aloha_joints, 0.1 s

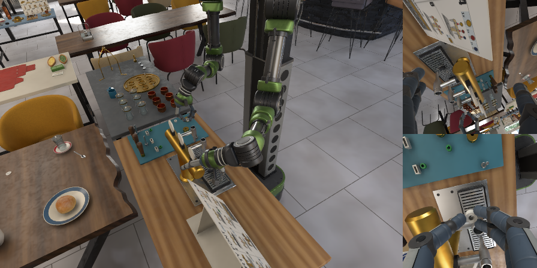R joints -37 -4 116 -29 -85 -133, 422 -25 226, -1 1 -100, -97 23 1, 11, tips 0 -14 146, 12 14 146, -12 14 147. L joints 34 22 83 65 -91 133, 584 360 293, 7 -54 -84, 83 -44 35, 126, tips 0 75 146, 12 -74 147, -12 -74 147. Torso joints 755. Base. Camera 893 893 1003, -39 -65 -66, -82 57 -8
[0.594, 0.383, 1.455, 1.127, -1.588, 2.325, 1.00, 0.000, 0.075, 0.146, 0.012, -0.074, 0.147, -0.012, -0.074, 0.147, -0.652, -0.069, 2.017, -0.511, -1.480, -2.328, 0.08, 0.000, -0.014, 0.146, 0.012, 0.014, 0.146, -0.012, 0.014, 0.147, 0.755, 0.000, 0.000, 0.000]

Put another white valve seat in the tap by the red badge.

[0.595, 0.383, 1.455, 1.127, -1.588, 2.325, 1.00, 0.000, 0.075, 0.145, 0.012, -0.074, 0.147, -0.012, -0.074, 0.147, -0.754, 0.058, 1.969, -0.485, -1.541, -2.374, 0.00, 0.000, -0.010, 0.144, 0.012, 0.010, 0.145, -0.012, 0.011, 0.146, 0.755, 0.000, 0.000, 0.000]
